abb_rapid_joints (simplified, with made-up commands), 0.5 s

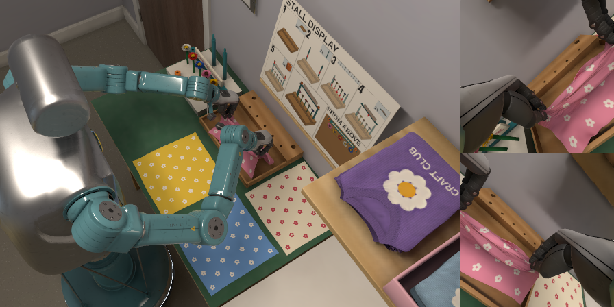R joints 53 15 -52 80 17 -75 47, 602 -98 97, 0 -1 -100, 100 1 0, 0, tips 14 45 122, 21 51 124, 4 54 125. L joints 53 15 -54 78 16 -72 49, 603 94 81, 0 0 -100, -100 -1 0, 0, tips 15 -35 124, 22 -48 125, 4 -45 125. Torso joints 314. Base. Camera 101 -702 1399, 28 43 -86, 85 -52 2
T_ROB_R: MoveAbsJ [53.3,15.3,-52.1,80.4,17.3,-74.8,46.6], v10, fine, tool0;
T_ROB_R: g_MoveTo 0.0;
T_ROB_R: Set_thumb [13.6,45.3,121.9];
T_ROB_R: Set_index [21.3,51.1,124.1];
T_ROB_R: Set_middle [4.0,53.7,124.7];
T_ROB_L: MoveAbsJ [53.0,14.6,-53.8,78.0,16.3,-72.3,48.6], v10, fine, tool0;
T_ROB_L: g_MoveTo 0.0;
T_ROB_L: Set_thumb [15.2,-35.0,124.0];
T_ROB_L: Set_index [21.7,-47.8,124.8];
T_ROB_L: Set_middle [3.7,-45.2,124.5];
Set_torso [313.5];
Set_base [0.0,0.0,0.0];

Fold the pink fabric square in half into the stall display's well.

T_ROB_R: MoveAbsJ [53.9,16.1,-51.3,84.8,18.0,-79.0,46.9], v50, fine, tool0;
T_ROB_R: Set_thumb [19.2,71.9,107.5];
T_ROB_R: Set_index [19.0,32.5,114.3];
T_ROB_R: Set_middle [4.9,42.1,118.6];
T_ROB_L: MoveAbsJ [53.8,16.7,-52.2,85.3,18.0,-78.9,48.4], v80, fine, tool0;
T_ROB_L: Set_thumb [20.1,-70.1,106.8];
T_ROB_L: Set_index [17.6,-24.8,111.8];
T_ROB_L: Set_middle [5.2,-35.3,118.7];
